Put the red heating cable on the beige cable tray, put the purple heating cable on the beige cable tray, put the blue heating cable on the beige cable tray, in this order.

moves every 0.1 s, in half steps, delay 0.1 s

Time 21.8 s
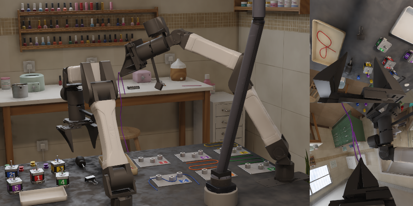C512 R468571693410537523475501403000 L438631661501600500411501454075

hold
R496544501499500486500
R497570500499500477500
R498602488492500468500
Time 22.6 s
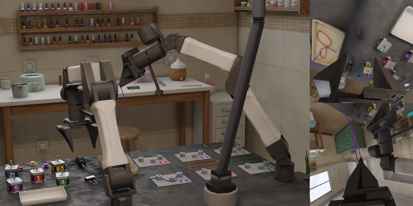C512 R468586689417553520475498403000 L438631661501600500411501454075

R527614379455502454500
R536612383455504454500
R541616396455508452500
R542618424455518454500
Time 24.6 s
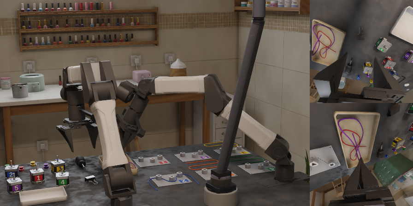C512 R467641692451587510421460454000 L438631661501600500411501454075

R454562564491528515500
R457562561493526514500
R459556557495524512500
R464542545496518511500
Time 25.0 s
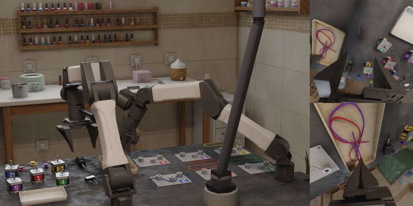C512 R463650699450585513418457464000 L438631661501600500411501454075

R470526533498514510500
R478514521
hold
hold
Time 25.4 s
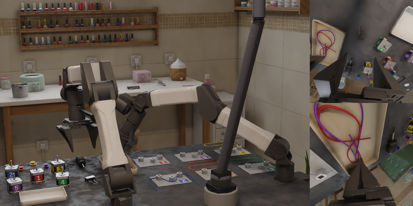C512 R461652702448584514417455468000 L438631661501600500411501454075

hold
hold
R489508509500504503520
hold
R489508509
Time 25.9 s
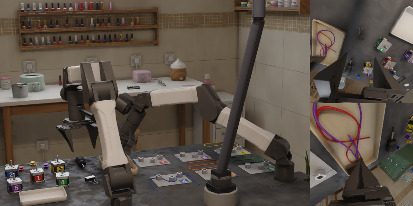C512 R461652702448584514417454468020 L438631661501600500411501454075

R491510508500502503500
R494516508
hold
hold
R508482501500500503520
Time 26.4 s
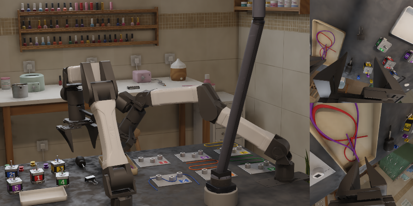C512 R460650702447583515418453468020 L438631661501600500411501454075

R524446498501496504500
R554410500503498497500
R579368502505500493500
R580340506506500492500
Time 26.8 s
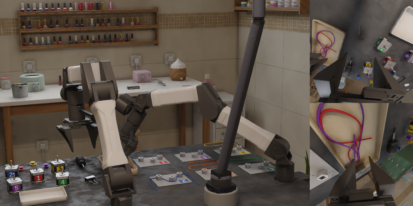C512 R464651701450586513416456468040 L438631661501600500411501454075

R578348506506502492500
R565392504
hold
R538476500501500489500
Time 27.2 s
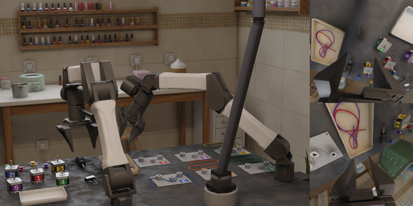C512 R471632702450585516416456468040 L438631661501600500411501454075

R527486501
hold
R514480507 L503500500500500500465
R520478509501496502500 L520500496503500503500
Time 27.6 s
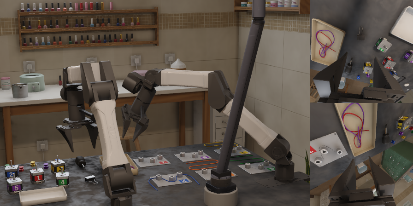C512 R474633701454588514414460468040 L438631661501600500411501454075

R537480511501492502500 L544502490504502507500
R581482511496488493500 L580510481504506507500
R625480511494486484500 L616510477506510508500
R648468516495482481500 L638508479512512508500
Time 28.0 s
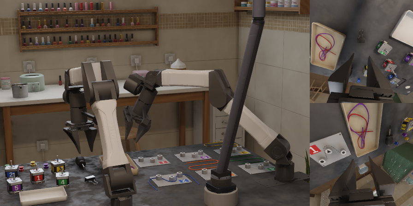C512 R478635701457590513413463467040 L442633659502600498411501455040

R660458519498480481500 L647512480512512508500
R665460515496478480500 L648518479512510505500
R669470511497476477500 L648524479511506507500
R674480510497476471500 L647528477509504505500
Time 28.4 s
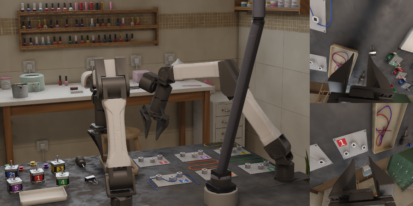C512 R501633705467594509411472464040 L466636654500600499406500466040

R676486513499476467500 L643532476509502505500
R676486513499474467500 L624540478505498503500
R679484513499474467500 L600548483501496502500
R679480513499474467500 L566550492500492500500
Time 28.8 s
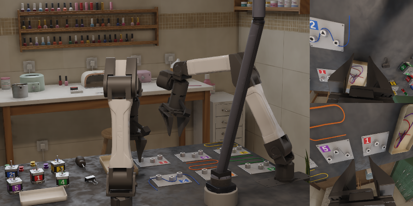C512 R523632708480598505411483457040 L486641649499600498404499473040

R678478512497474468500 L537548501
R675480511496474470500 L517546504
R668484509493476472500 L507542505500494500500
R650488503494478477500
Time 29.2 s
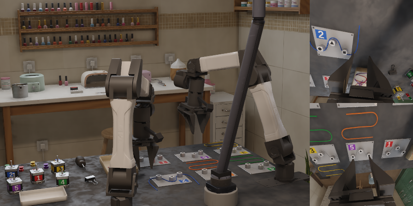C512 R545631711492600502413494451040 L492646648499600498404499471040

R627490500493480482500
R589490494
hold
hold
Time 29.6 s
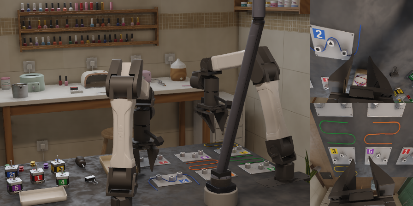C512 R561631712500600498416499446040 L492647648500600499404499471040

hold
L517532496497500497478
L532550495501502494500
L537564495
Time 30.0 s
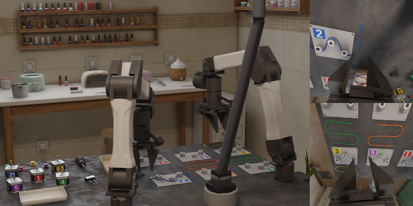C512 R562630712500600498417499444040 L493648649500600500404500471026

L536568496502502493500
L527564504
L515558509505500496500
L508548509
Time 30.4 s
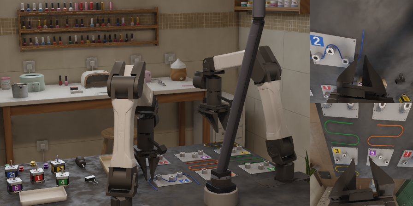C512 R562630712500600498417499444040 L496655647501600500404501472018

L505538506
hold
L505530503
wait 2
L505530503502500499497
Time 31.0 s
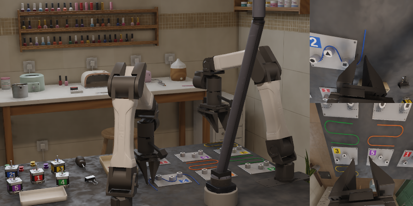C512 R562630712500600498417499444040 L496657647501600500404501472018

hold
L503530503500500500497
hold
L500530503501500502497
